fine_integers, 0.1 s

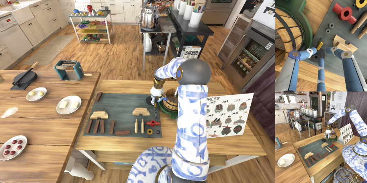R 556 33 115, 0 0 -100, 1 100 0, 30, tips 0 -23 147, 20 12 146, -20 12 147. Base. Camera 19 153 796, 68 1 -74, 2 -100 0
55574,3251,11526,-135,-31390,-15,3007,0,-2291,14677,2029,1152,14602,-1966,1167,14681,0,0,0

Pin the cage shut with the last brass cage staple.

55481,3254,10553,-135,-31392,-15,3024,0,-2285,14679,2027,1139,14607,-1968,1116,14598,-10,9,2
